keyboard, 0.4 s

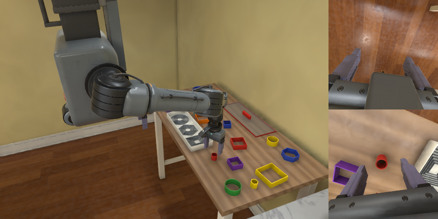R 212 823 983, 0 100 -1, -75 0 67, 71. L -162 781 1195, 0 100 0, 33 0 -94, 94. Base. Camera 1753, -2 51 86, 100 5 0

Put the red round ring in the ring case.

R> d6 f9 q1 x28
